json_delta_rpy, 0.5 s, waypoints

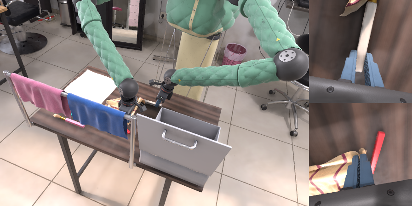R 761 95 805, -1 -1 -100, 96 28 -1, 2. L 549 127 784, 8 -25 -97, -95 -30 -1, 15. Camera 1330 587 1653, -62 -38 -69, -60 80 10

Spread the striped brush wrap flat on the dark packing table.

{"right": {"position": {"x": 7.9, "y": 3.3, "z": 0.8}, "rotation": {"roll": 0.3, "pitch": -0.5, "yaw": 0.0}, "grip": 0.00}, "left": {"position": {"x": -2.5, "y": -0.9, "z": -0.5}, "rotation": {"roll": 0.0, "pitch": 0.5, "yaw": -1.3}, "grip": 0.07}}
